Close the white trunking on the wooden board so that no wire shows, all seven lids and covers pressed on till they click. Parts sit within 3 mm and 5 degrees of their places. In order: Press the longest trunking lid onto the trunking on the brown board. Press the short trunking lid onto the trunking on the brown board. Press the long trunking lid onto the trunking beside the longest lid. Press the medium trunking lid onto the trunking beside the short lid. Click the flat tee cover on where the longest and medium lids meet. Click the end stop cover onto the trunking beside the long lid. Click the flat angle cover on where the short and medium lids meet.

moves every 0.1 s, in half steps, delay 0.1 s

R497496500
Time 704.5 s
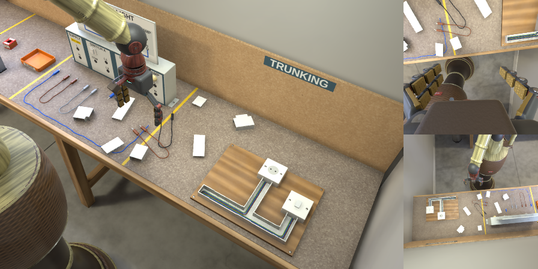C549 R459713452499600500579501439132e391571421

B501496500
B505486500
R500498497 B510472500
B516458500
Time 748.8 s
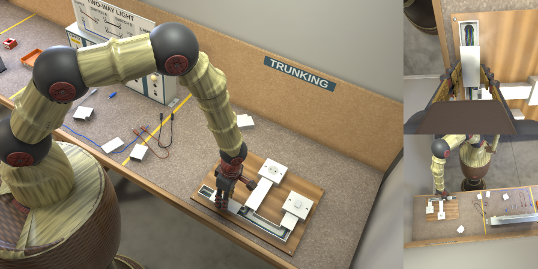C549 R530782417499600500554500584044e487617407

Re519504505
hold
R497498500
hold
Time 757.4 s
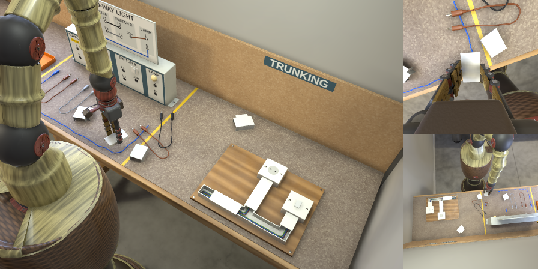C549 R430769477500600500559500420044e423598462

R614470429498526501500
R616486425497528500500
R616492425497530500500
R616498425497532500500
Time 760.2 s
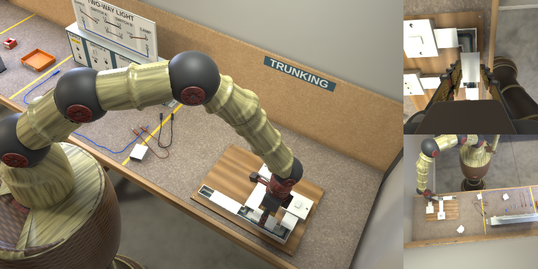C549 R561774397495600504445500417044e498622392

hold
hold
R496496501
hold
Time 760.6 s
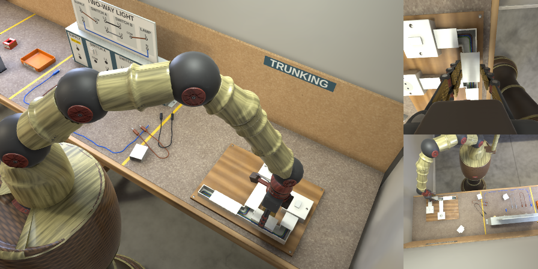C549 R561774397494600504445500417044e498623392

hold
hold
R497510500
R500524500498498501500
R500530500
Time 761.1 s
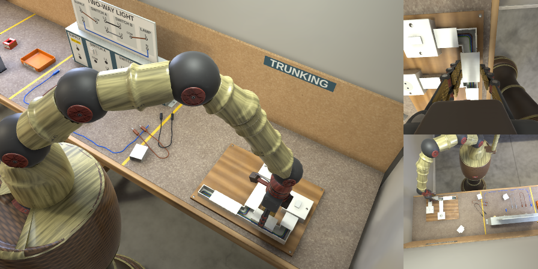C549 R561774397495600504445500417044e498623392

R501524502
R497516500
R496510498
R500504497
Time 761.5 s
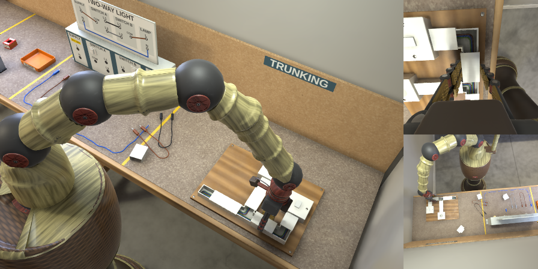C549 R561780397493600503446499416044e501628392

R502502496499500498500
R500502497495500494500
R497504500494500489500
R497508500495500491500
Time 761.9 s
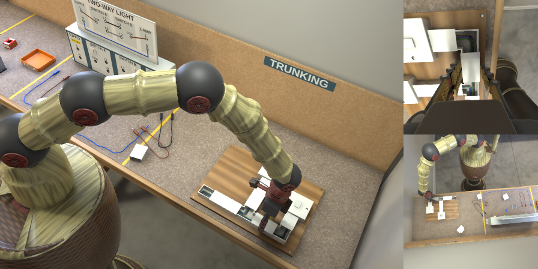C549 R562781397495600502446499416044e501629393

R497512500
R497518500
R497522500
R497524500
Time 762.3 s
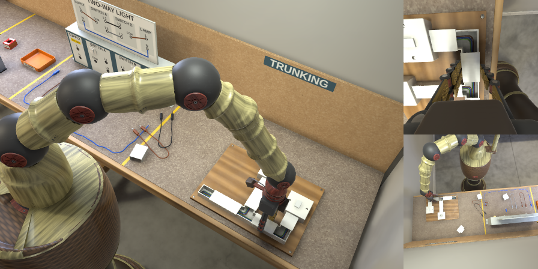C549 R562782397499600500445500416044e500628394

R497520500
R497512500
R497502500
R497496500
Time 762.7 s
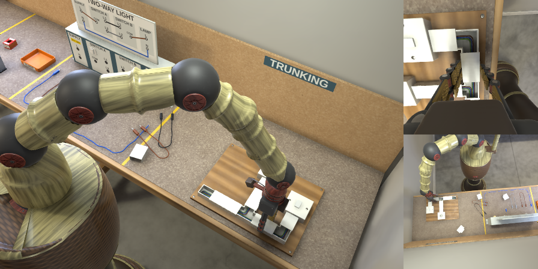C549 R562782397499600500445500416044e500629394

R497492500
R497490500
hold
hold
